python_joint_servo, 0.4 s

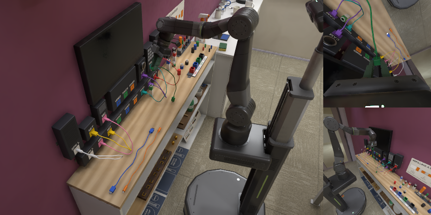R joints 16 17 79 23 73 -66, 523 -106 354, 29 30 -91, -72 70 0, 19. Torso joints 523. Base. Camera 202 1004 1113, 18 -72 -67, -97 -25 0
arm.servo_j([0.272, 0.298, 1.377, 0.396, 1.272, -1.152])
arm.gripper.move(0.019)
torso.move(0.523)
base.move(0.000, 0.000, 0.000)

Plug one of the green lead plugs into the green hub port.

arm.servo_j([0.073, 0.355, 1.487, 0.357, 1.000, -0.898])
arm.gripper.move(0.000)
base.move(0.000, 0.000, -0.001)
